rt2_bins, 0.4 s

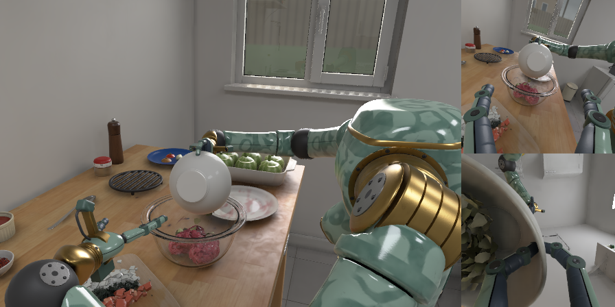R 406 -171 236, -11 99 9, 2 -9 100, 0, tips 0 -4 93, 0 4 94. L 394 124 232, 3 -100 -7, -98 -4 21, 83, tips 0 50 96, 0 -49 97. Camera 132 518 500, 26 -91 -33, -96 -28 3

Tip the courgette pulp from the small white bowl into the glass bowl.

0 131 107 121 175 134 128 255 128 128 129 128 128 128 128 128 128 128 128 128 0 128 128 128 128 128 128
